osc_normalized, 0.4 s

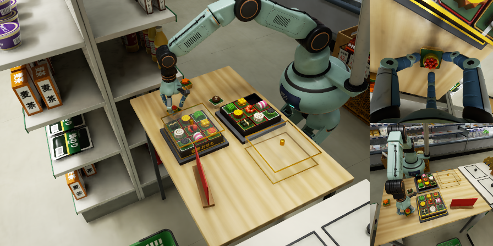R 593 -103 50, 1 0 -100, 100 -7 1, 51, tips 0 -34 146, 30 17 146, -29 17 146. Base. Camera 914 929 927, -25 -70 -67, -91 41 -10

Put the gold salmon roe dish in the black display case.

[-0.002, 0.000, -0.025, 0.000, 0.000, 0.000, 0.31, 0.000, 0.016, 0.000, -0.018, -0.010, 0.000, 0.017, -0.010, 0.000, 0.000, 0.000, 0.000]
